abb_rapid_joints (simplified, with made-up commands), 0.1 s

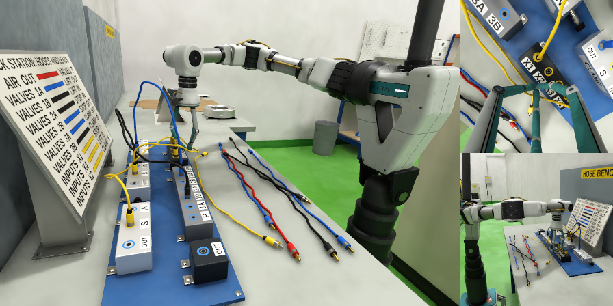R joints 115 57 -111 90 -80 85 -82, 569 -304 62, 0 0 -100, 38 -93 0, 4, tips 0 -8 200, 8 4 200, -7 4 199. Torso joints 274. Base. Camera 682 523 354, -29 -89 -35, -96 29 6
MoveAbsJ [115.3,56.9,-111.2,89.7,-80.0,85.4,-81.6], v10, fine, tool0;
g_MoveTo 3.7;
Set_thumb [0.0,-8.4,199.8];
Set_index [7.6,4.0,199.5];
Set_middle [-6.9,3.8,199.2];
Set_torso [274.1];
Set_base [0.0,0.0,0.0];

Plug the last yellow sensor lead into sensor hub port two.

MoveAbsJ [115.5,58.5,-111.1,93.7,-80.5,85.3,-79.1], v200, fine, tool0;
g_MoveTo 4.3;
Set_thumb [0.0,-8.0,200.0];
Set_index [7.6,3.8,199.6];
Set_middle [-6.9,4.3,199.7];
Set_base [0.2,0.1,0.0];
